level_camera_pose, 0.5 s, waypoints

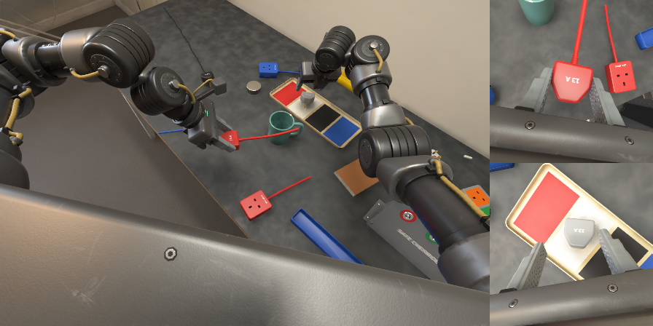R 221 531 586, 0 92 39, 100 -1 4, 68. L -41 462 324, 55 83 9, 16 0 -99, 48. Base. Camera 629, 0 88 48, 100 0 0
R555633397500592539600499504068 L490616331555583509516500401048 B500500500

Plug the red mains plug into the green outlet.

R553631394491588547592489537084 L492609338553580528547500412035
